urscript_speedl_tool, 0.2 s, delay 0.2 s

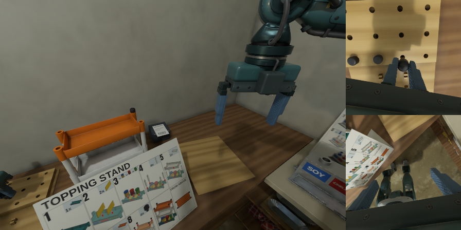R 165 168 263, 0 100 0, 100 0 -1, 110. L -622 516 285, -3 99 16, 99 0 17, 22. Base. Camera 1432, 0 51 86, 100 0 0

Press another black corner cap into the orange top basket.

speedl(in_tool([0.000, 0.000, 0.000, 0.00, 0.00, 0.00]), a=5) # right
rq_move(0) # right
speedl(in_tool([0.044, 0.034, -0.229, 0.00, 0.00, 0.00]), a=5) # left
rq_move(254) # left
set_base([0.000, 0.000, 0.00])
